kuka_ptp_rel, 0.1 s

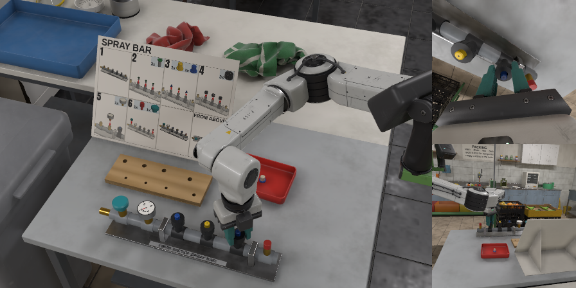R joints 30 77 -93 98 -104 89 117, 753 171 93, 0 0 -100, -75 -67 0, 31. Torso joints 438. Base. Camera 538 836 1102, 25 -65 -71, -94 -33 -3

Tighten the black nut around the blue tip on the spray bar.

PTP_REL {A1 0.01, A2 -0.05, A3 0.05, A4 0.00, A5 -0.04, A6 0.05, A7 0.86}
GRIP(19.9)
